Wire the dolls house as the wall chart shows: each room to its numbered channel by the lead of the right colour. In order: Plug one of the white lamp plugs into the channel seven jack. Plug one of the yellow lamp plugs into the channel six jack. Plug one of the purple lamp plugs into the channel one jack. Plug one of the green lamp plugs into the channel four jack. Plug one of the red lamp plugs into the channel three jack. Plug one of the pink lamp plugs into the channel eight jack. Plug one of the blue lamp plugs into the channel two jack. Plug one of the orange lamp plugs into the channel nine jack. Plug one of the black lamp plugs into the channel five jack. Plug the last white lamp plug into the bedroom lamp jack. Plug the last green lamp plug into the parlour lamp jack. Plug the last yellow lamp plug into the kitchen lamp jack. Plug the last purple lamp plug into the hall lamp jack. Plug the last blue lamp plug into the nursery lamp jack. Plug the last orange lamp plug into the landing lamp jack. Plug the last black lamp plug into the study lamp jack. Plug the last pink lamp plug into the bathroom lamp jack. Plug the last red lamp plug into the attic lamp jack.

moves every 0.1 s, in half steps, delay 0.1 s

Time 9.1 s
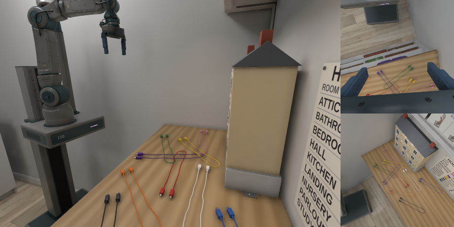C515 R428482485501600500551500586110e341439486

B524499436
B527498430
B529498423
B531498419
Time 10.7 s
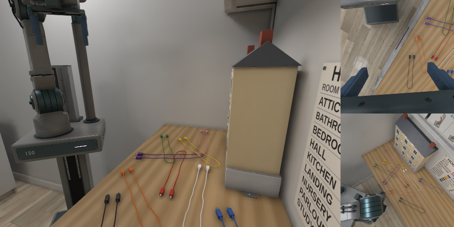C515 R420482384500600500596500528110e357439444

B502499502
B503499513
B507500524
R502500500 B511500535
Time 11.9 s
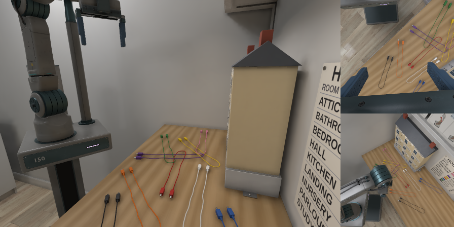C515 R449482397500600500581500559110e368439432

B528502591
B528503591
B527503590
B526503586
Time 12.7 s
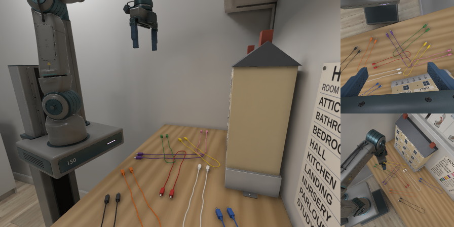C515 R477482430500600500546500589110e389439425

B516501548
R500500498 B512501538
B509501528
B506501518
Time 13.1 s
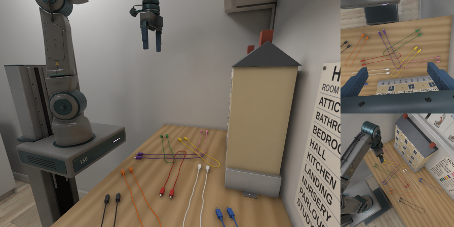C515 R482482441500600500534500594110e396439425

R500500498
hold
hold
hold
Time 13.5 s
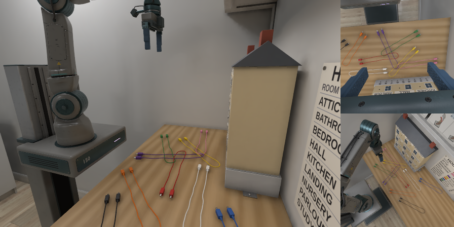C515 R482482442501600500532500595110e397439425

hold
B500500500
R500506500e500508500
R500520500e500520500
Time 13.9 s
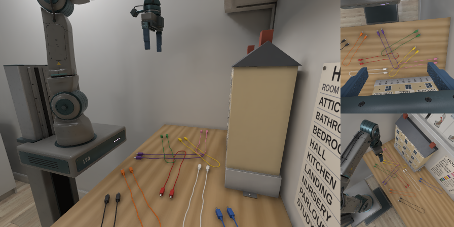C515 R482482442501600500532500595110e397439425

R500534500e500534500
R500544500e500542500
R500554500e498544500
R500552500e498544500
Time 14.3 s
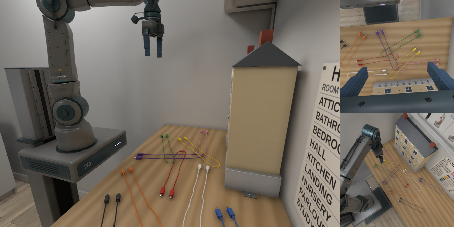C515 R482489442501600500532500595110e397445425

R500548500e498544500
R498544500e500544500
R500544500e500544500
R500542500e500544500
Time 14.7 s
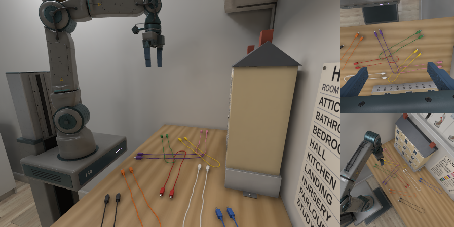C515 R482500442500600500532500595110e397454425

R500542500e500544500
R500544500e500544500
R500542500e500544500
R500542500e500544500
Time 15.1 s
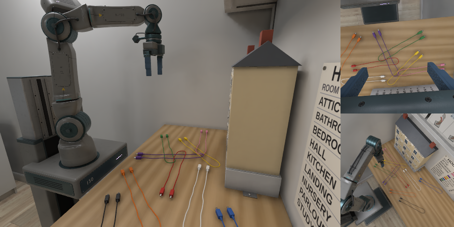C515 R482509442501600500532500595110e397463425

R500540500e500544500
R500536498e500544500
R500524498e502536500
Re502520500
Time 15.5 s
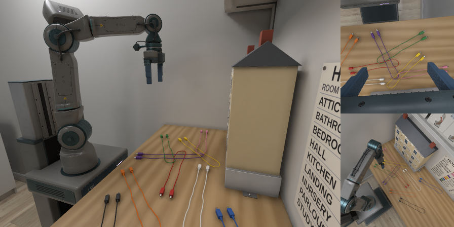C515 R482516442501600500532500595110e397472425

hold
hold
R500502500
hold
R502504498500498500496
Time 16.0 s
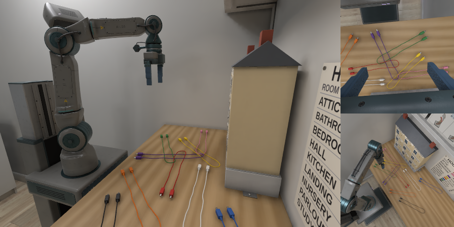C515 R482517442500600500532500595110e398475425

R509510489498492496500
R518522478497486494492
R529536465495476490500
R542550452495464484489
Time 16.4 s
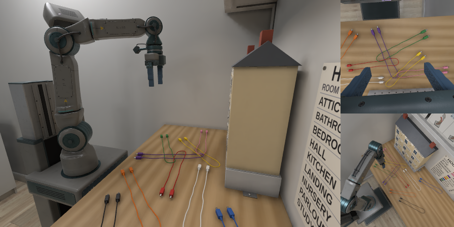C515 R484519440503600499527500596098e397475424

R553562441494454480500
R558570433496450476488
R562574430498448476500
R562574432500446474489
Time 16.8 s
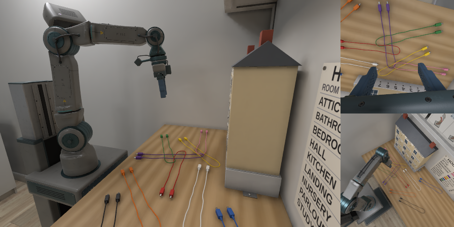C515 R494531429515599498498502600075e397475424

R562574432502446474500
R562576432504446474488
R565574434506444475500
R563574434508444475489
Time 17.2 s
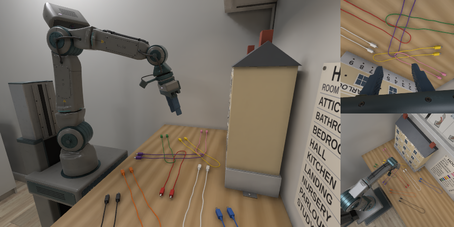C515 R507546416531595508461505592052e403475422

R561574435510446475500
R559574435512446477489
R559572439514446479500
R555572443516448481494
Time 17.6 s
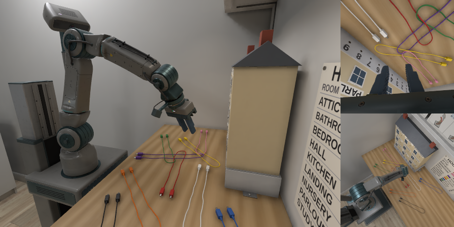C515 R519561403539588528429509570030e420478418

R544576452515456485500
R531576463511468489500
R518564480505482494500
R507546491502492496500
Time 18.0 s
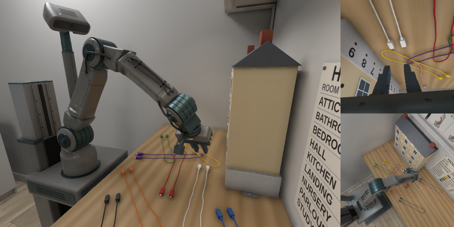C515 R528577392535580548412511546024e441489405

R500524498
hold
R500500500500500500500
hold
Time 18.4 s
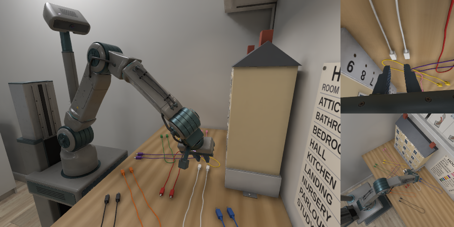C515 R529583391535579550411512543024e445492402

R502502502
R506514503500502500500
R514528505500504500500
R519540506500504500500
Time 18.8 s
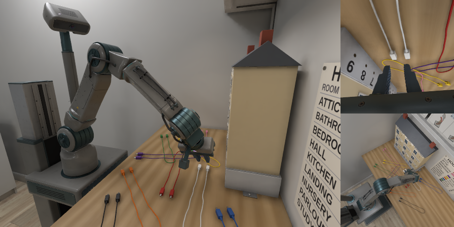C515 R530584392535579550411512543024e445492402

R519540508500504500500
R515532511
R511522511500502500500e517510507
R507516509500500500476
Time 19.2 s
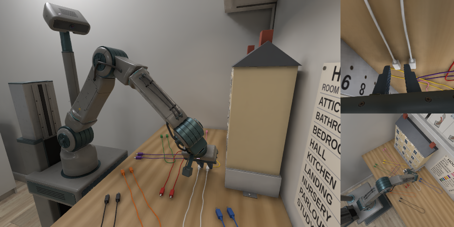C515 R533591393536579549412512546024e449495401

R503516510
R501510506
hold
hold
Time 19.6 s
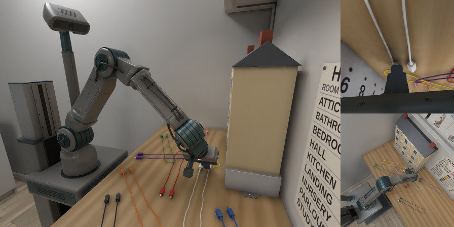C515 R534592394537579549412513546000e451496402

hold
hold
hold
hold
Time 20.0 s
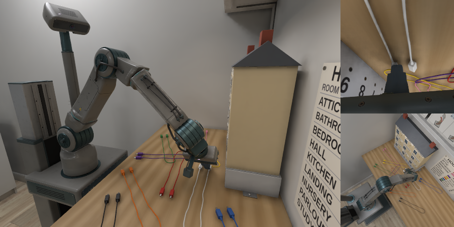C515 R534592394537579549412513546000e450496402

R500508504500500502523
hold
hold
hold
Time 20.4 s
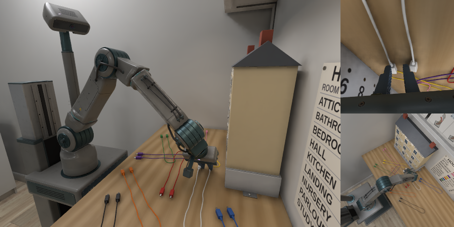C515 R534593394536579549412512546023e451496402

R500496498
R495486490
R488472483
R482460479
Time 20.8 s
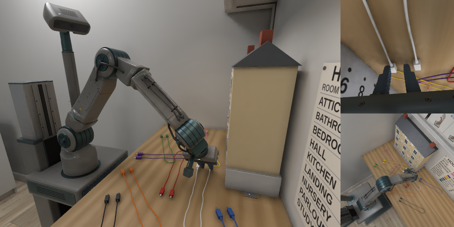C515 R534592393536579549412512546023e450496402

R484460481
R489466485
R491478489
hold
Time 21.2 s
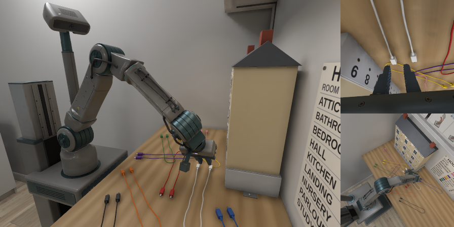C515 R531584390536579549412512546023e446493402

hold
hold
hold
R509512507498504496500
